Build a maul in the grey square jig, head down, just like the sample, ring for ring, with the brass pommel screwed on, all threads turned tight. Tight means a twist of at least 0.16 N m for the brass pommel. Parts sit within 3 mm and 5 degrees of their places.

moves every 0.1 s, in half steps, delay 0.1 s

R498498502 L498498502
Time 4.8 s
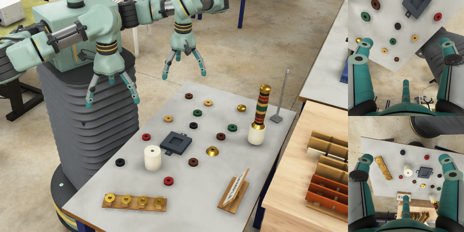C537 R455651477500600500577500564142t500418647i571541647m429541647e391609451 L510661534500600500423500436142t500582647i571459647m429459647e543617593

B500505499
B501517498
B502532496
B503544494
B503548494
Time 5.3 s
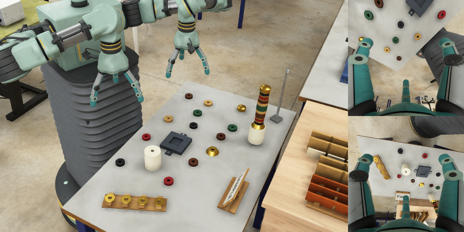C537 R462651482500600501578499563142t500418647i571541647m429541647e400609458 L518660539500600501423500437142t500582647i571459647m429459647e552618599

B503544495
B502532496
B501515498
hold
hold
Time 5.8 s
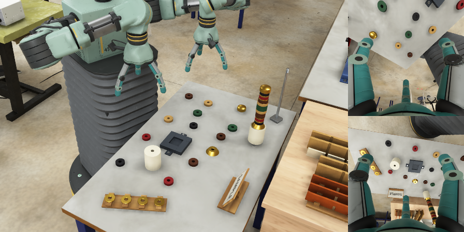C537 R473651490500600500578500562142t500418647i571541647m429541647e408609466 L530661547499600500422500437142t500582647i571459647m429459647e563617604

hold
hold
hold
hold
hold
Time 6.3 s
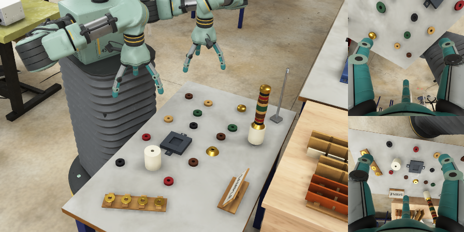C537 R473651491500600500578500562142t500418647i571541647m429541647e409609466 L530661547499600500422500437142t500582647i571459647m429459647e563618605

hold
R494506491503500496500t500503500i497498500m503498500 L509490504500498500500t500497500i497502500m503502500
R497516483505500495500t500512500i490494500m510494500 L531484508500496500500t500488500i490506500m510506500
R499540465508500489500i490494500m510494500 L564480515500490500500t500488500i490506500m510506500
R500562449513498484500t500510500i491495500m509495500 L591478516500488500500t500490500i490505500m510505500
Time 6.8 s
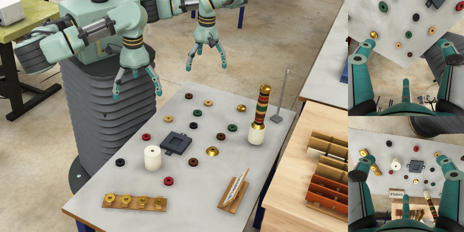C537 R472654488502600503578496562128t500428647i562536647m438536647e407612465 L534659547499600500424500436129t500572647i563464647m437464647e563616609

R499588433517498477500t500507499i491495499m509495499 L613478514500484498500t500493500i491505500m509505500
R501602425520498473500t500506500i491495500m509495500 L627478509500484498500t500494500i490506500m510506500
R499610420521500474500t500505500i491495500m509495500 L632480504500482498500t500495500i491506500m509506500
R501612423522500472500t500506500i491495500m509495500 L633482498500482498500t500494500i491506500m509506500
R502616427522500472500t500507500i496498500m504498500 L635484490498482498500t500493500i490506500m510506500
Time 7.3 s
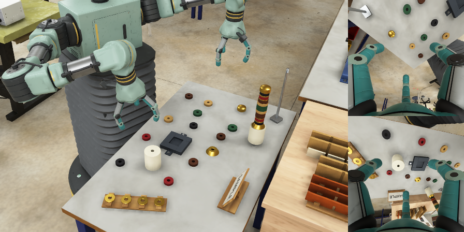C537 R474675472520596517575474561103t500437647i550529647m450529647e393634460 L561655549499600501432500427102t500563647i550472647m450472647e563613617

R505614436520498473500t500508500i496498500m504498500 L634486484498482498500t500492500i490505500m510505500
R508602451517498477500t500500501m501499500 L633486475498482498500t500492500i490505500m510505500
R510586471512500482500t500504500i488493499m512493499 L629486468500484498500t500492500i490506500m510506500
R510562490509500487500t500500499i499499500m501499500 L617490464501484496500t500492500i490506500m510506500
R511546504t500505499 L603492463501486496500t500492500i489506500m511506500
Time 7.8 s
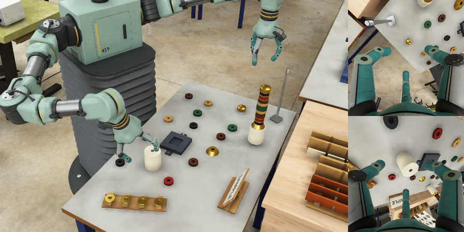C537 R476696463534589529569455557085t500444647i541524646m459524646e387651461 L589653543499600500442500418072t500551647i535480647m465480647e561609606

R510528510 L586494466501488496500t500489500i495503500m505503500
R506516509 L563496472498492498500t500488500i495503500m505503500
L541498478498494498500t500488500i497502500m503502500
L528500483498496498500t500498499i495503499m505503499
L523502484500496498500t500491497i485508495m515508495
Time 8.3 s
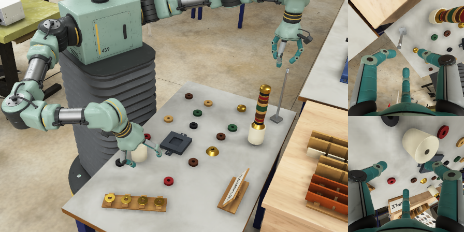C537 R478700464535589530568454557090t500447646i546526647m454526647e388654462 L603653537499600500448500415050t500535647i527484647m473484647e556609588

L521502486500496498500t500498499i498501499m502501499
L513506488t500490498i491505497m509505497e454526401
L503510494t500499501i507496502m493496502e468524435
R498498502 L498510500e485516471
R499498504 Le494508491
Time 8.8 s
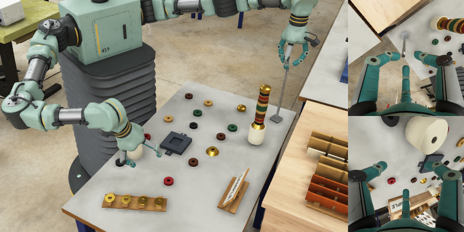C537 R477700464535589530568454557090t500447646i546526647m454526647e388654462 L607654534500600500449500414040t500530646i523486646m477486646e550612572

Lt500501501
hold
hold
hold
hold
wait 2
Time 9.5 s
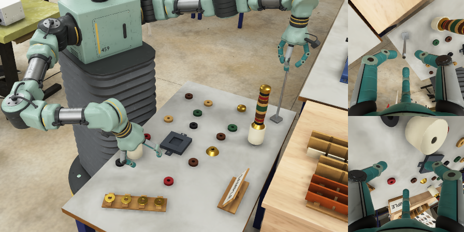C537 R478700464535589530568454557090t500447646i546526647m454526647e388654462 L608654534500600500449500414046t500531647i526485646m474485646e550612572

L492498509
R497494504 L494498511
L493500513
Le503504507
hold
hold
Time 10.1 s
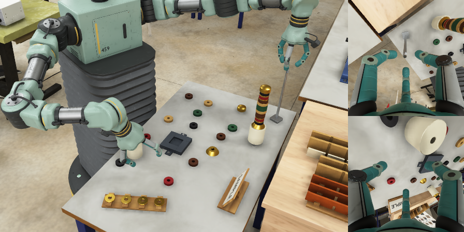C537 R477700464535589530568454557090t500447646i546526647m454526647e388654462 L608655535500600501449501414046t500531647i526485646m474485646e551612574

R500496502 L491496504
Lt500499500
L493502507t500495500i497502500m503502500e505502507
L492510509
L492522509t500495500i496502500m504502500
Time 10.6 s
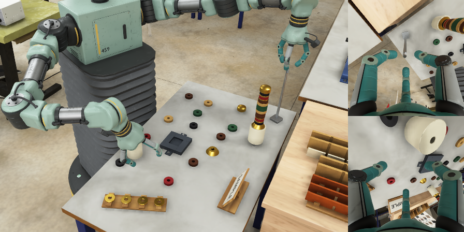C537 R478700464535589530568454557090t500447646i546526647m454526647e388654462 L608655535500600500449501414040t500527647i525486646m475486646e552611576

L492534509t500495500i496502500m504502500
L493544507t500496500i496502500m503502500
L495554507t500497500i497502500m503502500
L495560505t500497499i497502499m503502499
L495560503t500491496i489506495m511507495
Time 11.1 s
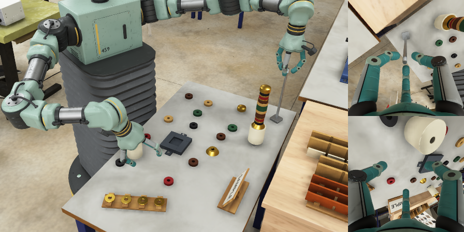C537 R478700464535589530568454557090t500447646i546526647m454526647e388654462 L607665536500600501449501414030t500522646i520488646m480488646e557615586

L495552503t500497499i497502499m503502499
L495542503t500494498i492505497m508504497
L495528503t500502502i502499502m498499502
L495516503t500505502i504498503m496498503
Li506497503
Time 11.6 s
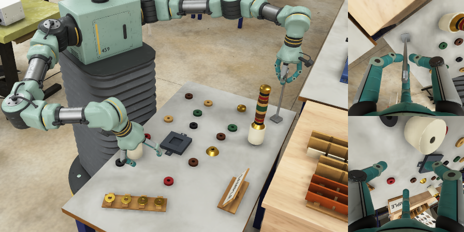C537 R478700464535589530568454557090t500447646i546526647m454526647e388654462 L607674536500600500449500414019t500518646i515491645m485491645e559620589

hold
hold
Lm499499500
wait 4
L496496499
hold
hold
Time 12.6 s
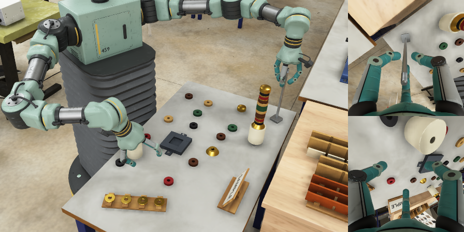C537 R478700464535589530568454557090t500447646i546526647m454526647e388654462 L607674536500600500449500414028t500522647i519489647m481489647e559620588

hold
R486488511500510500500 Lt500495500i496502500m504503500
R471478523500522500500 L498496502
R452474535500534500500 Lt500495500i495502500m505503500
R440478547500540500500 L497496504t500495500i495503500m505502500
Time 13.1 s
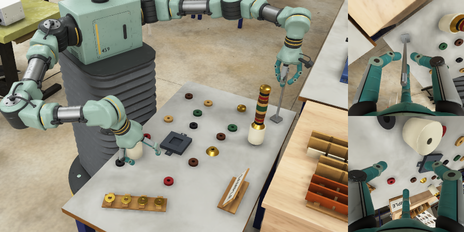C537 R475698466537589527572454552090t500447646i546526647m454526647e382654462 L608674536500600500449500414021t500518647i516491647m484491647e559620587

R432484554500544500500 Lt500495500i495503500m505502500
R430488557500546500500 Lt500495500i495503500m505503500
R430490557500546500500 Lt500495500i495503500m505503500
R434492554500542500500 Lt500495500i500500499m505503500
R453498542500532500500 Lt500497500m505503500
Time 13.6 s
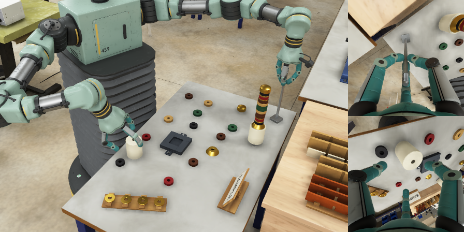C537 R461695477544589513585455526090t500447646i546526647m454526647e365655466 L608674536500600500449500414008t500511647i511494647m490494647e559620587

R474506528502520500500 Lt500494497i491505495m508505495
R495520515502510500500 Lt500490493i483510490m514508490
R509528508 Lt500489493i481511489m514509489
R511524506 Li483510490m514508490
hold
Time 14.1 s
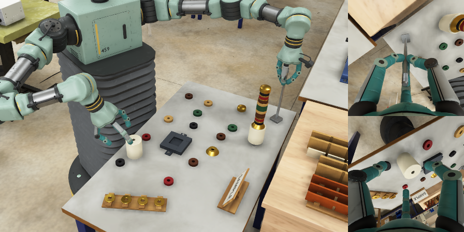C537 R458699482545589508588454515090t500447646i546526647m454526647e363658467 L608674536500600500449500414004t500510646i510495646m492496646e559620587

L495488503i484509491m514507491
L493482503
L490476500498502500500t500488494i483509490m515507490
L480476496498506500500t500487492i480511487m517508488
L465476491498510502500t500485492i479512486m519509487
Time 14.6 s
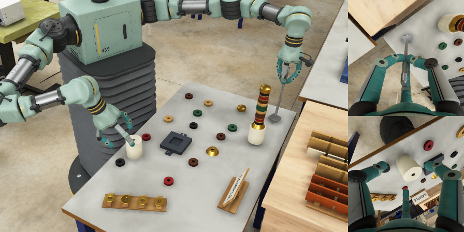C537 R458700482545589508588455515090t500447646i546526647m454526647e363658467 L607672535500600500449500414004t500510646i510495646m492496646e559619588

L450480486497516504500t500484491i478512485m520510486
L434482481497522504500
L423484477495526505500
L416484471495528505500
L420486474495528505500
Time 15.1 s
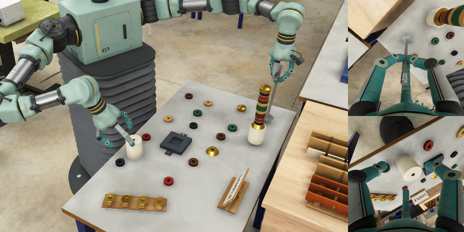C537 R458700482545589508588454515090t500447646i546526647m454526647e363658467 L595669531498600498437497422004t500509646i510494646m492496646e560616594

L441488480495520503500
hold
hold
R500498502
hold
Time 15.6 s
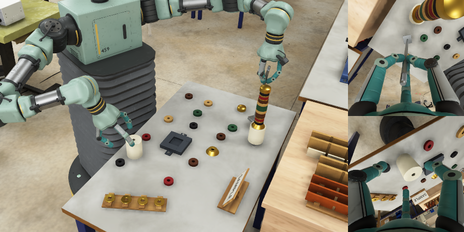C537 R458700482545589508588454515090t500447646i546526647m454526647e363658467 L586668528496600496429494430004t500509646i510494646m492496646e560615595

Li478513485m521509486
hold
hold
L500496502
hold
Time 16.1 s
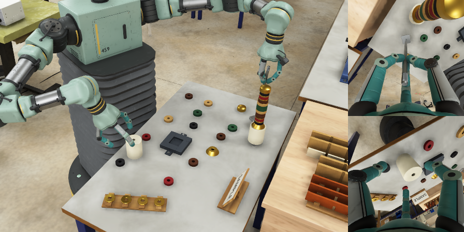C537 R458700482545589508588454515090t500447646i546526647m454526647e363658467 L586668528496600496429494430004t500509646i510494646m492495646e560615595

hold
hold
L469494492498510502500
L441492480497520504500
L418488472495528503500
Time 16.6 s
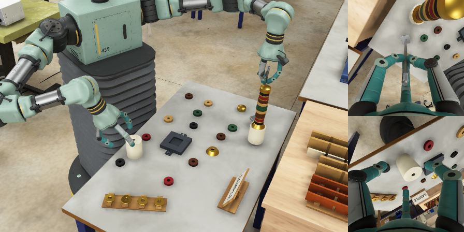C537 R459700482545589508588455515090t500447646i546526647m454526647e363658467 L585668527495600495427493432004t500509646i510495646m492495646e560615595

L414488469495530503500
L412488470493530505500
L414490471495530505500
L414490471495530505500
L414492471495530505500
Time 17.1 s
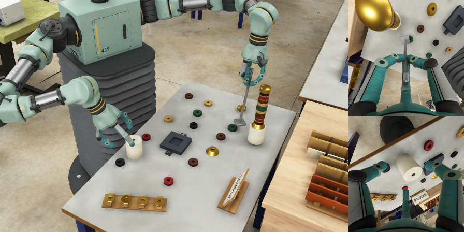C537 R458700482545589508588454515090t500447646i546526647m454526647e363658467 L567666520491599493414489449004t500509646i510495646m492495646e560615593

L414492469493530505500
L414492469493530505500
L414492471495530505500
L414492471495530505500
L414492471495530505500
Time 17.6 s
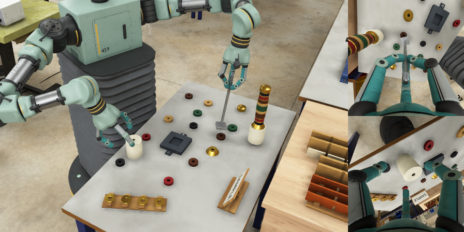C537 R458700482545589508588454515090t500447646i546526647m454526647e363658467 L548665513487599492406485470004t500509646i510495646m492495646e558615587

L414492469495530507500
L414494469495530507500
L414496471493530505500
L414496471493530505500
L416496471493530505500t501485491m521508486
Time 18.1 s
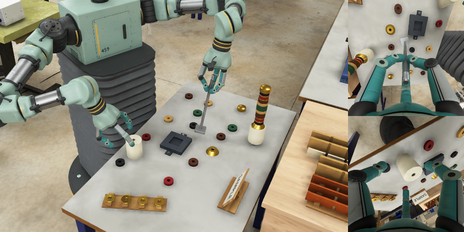C537 R458700482545589508588454515090t500447646i546526647m454526647e363658467 L530665506481598492402481492004t500509646i510495646m492495646e554616579

L418498472495528505500
L424500473495528505500t501485491
L435502477495524505500t501485491
L446504483495520503500t501485491
L465506491497512504500t501485491
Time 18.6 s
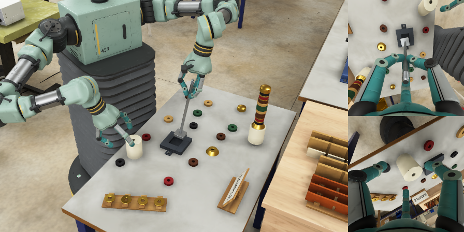C537 R458700482545589508588454515090t500447646i546526647m454526647e363658467 L513665500476597492403478513004t500509646i510495646m493495646e549617570

L480506496498508502500t501485491m520509486
L492504500t501485491
Lt501485491
Lt501485491
Lt502485491
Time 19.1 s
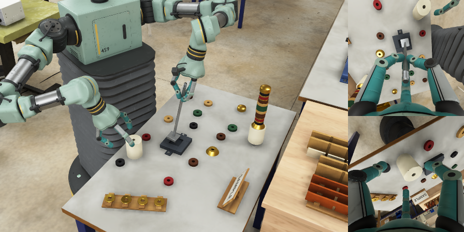C537 R458700482545589508588454515090t500447646i546526647m454526647e363658467 L510667498475597493404477518004t500509646i510495646m493495646e549618569

Lt502485491i478512485
Lt502485491m520509487
Lt502485491
Lt502485491
Lt502485491
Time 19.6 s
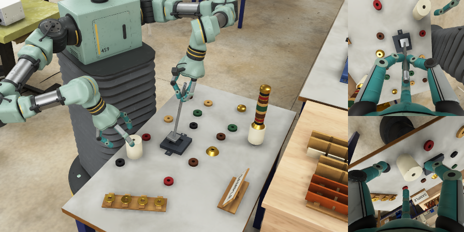C537 R458700482545589508588454515090t500447646i546526647m454526647e363658467 L510667498475597493404477518004t500509646i510495646m493495646e549618569

Lt502485491
L501496504t502485491
Lt502485491
Lt502485491m519509487
Lt502485491
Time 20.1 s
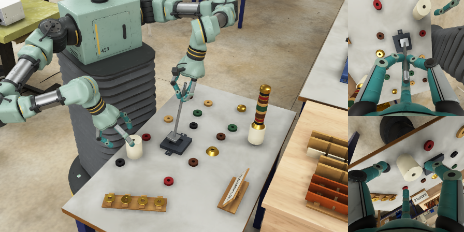C537 R458700482545589508588454515090t500447646i546526647m454526647e363658467 L510667498475597492404477518004t500509646i510495646m493495646e549618569

Lt502485491
Lt502485491
R502500502t500505500i496498500m504498500 L502498502t502485491
R505506505 L504502499500498500500t502485491
R509516506t500505500i496498500m504498500 L505508497t502485491
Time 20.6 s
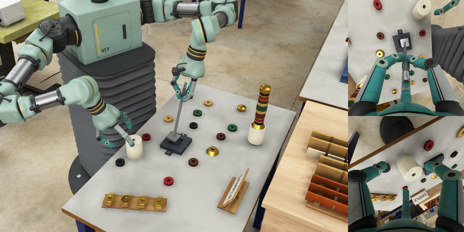C537 R458700482545589508588454515087t500449646i545526647m455526647e363659467 L510667498475597492404477518004t500509646i510494646m493495646e549618569

R515526507t500505500i496498500m504498500 L502510498t502485491
R519532506t500502500 L504510501500498502500t502485491
R519532506t500508499i489494498m511494498 L505506505t502485491
R515526505t500503500i497498499m503498499 L511502506t502485491
Rt500509499i489494498m511494498 L517500509500500500500t502485491i477512485
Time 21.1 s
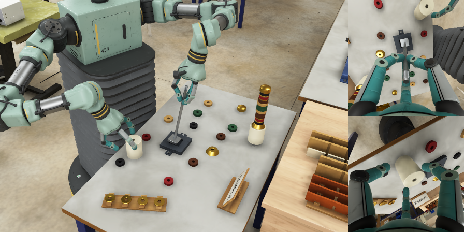C537 R462706482545589508588454515070t500456646i537521646m463521646e367663467 L511670498475597492404477516004t500509646i510494646m493495646e549620569

Rt500497501i504502501m496502501 L522498511t502485491
Ri504502501 L522498511t502485491
Rt500495501i505503501m495503501 L515496507500500498500t502485491
L505498505501500494500t502485491
Ri501500500m499501500 L492498500504500489500t502485491m519508488
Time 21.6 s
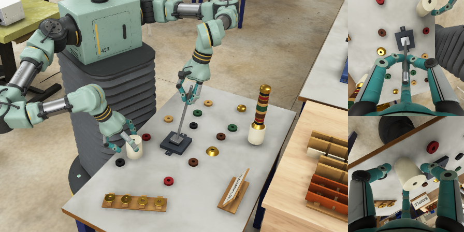C537 R462708483545589508588454515074t500455647i539522647m461522647e367663467 L515670499476597493404477517004t500509646i510494646m493495646e550619570

L480500498505500483500t502485491
L471500494506500479500t502485491
L462500495507500475500t502485491
L458502496507500475500t502485491
L454500497507500477500t502485491
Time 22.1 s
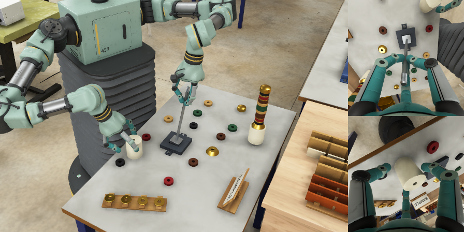C537 R462708482545589508588454515074t500455647i540522647m461523647e367663467 L510671498489599497402490516004t500509646i510494646m492495646e544614563

L462500499504500480500t502485491
L473500501502500488500t502485491
L485498503501500494500t502485491
Lt502485491
Lt502485491
